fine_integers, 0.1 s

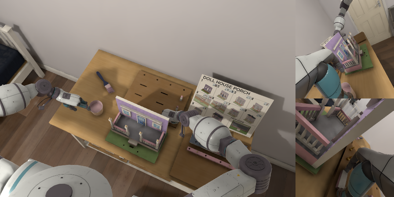R 651 -155 39, 24 -2 -97, 13 99 1, 33, tips 21 20 153, 22 93 155, 9 54 90. L 490 348 174, 6 -25 -97, -22 94 -26, 46, tips 21 -12 153, 21 -103 154, 9 -54 93. Base. Camera 79 -208 1441, 42 15 -89, 32 -95 0
65062,-15494,3900,1834,28883,-130,3326,2110,2001,15323,2172,9344,15463,865,5390,8967,48954,34825,17408,-3594,30620,-3991,4592,2111,-1226,15298,2127,-10323,15445,874,-5392,9309,0,0,0

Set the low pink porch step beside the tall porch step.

65061,-15491,4548,1838,28885,-111,1826,2238,3426,15123,2353,7857,15230,865,5404,8572,48957,34824,17409,-3595,30620,-3993,4610,2114,-1223,15299,2128,-10359,15445,877,-5395,9235,-5,10,0
